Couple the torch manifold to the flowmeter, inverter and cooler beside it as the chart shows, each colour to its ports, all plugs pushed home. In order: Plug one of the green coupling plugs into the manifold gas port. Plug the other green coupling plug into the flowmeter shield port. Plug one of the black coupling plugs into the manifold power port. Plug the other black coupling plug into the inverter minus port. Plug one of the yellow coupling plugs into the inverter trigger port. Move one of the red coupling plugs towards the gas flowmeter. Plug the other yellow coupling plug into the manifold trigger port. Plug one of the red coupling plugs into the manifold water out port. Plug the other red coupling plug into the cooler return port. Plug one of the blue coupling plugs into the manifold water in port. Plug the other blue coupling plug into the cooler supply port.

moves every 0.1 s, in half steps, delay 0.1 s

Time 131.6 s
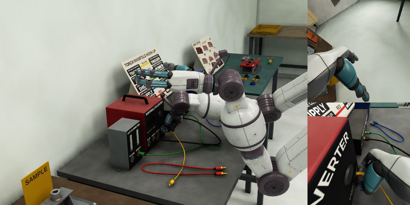C521 R502711689444583499548534581000t522543632i528572635m509556578e632676672 L492583542424490564564502577119t521514652i530370654m506370654e599694548

Rt499500500i499501500
Rt500499500
R501498499i500500499
R506488500t500497500i500502499
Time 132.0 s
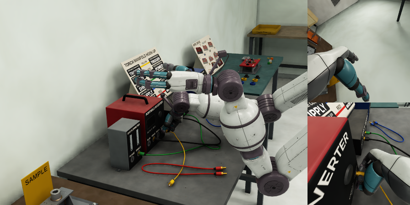C521 R502711688444583498548534581003t521541633i527574636m509556578e632676672 L492583542424490564564502577119t521514652i530370654m506370654e599694548

R513474501t501492501i499507499m500499504
R527462495503500500500t502493500i499509499m500498508e517500519
R542456485507502501500t502496500i499506500m500499511e526508522
R556458473511502503500i500502500m500499509e534518516
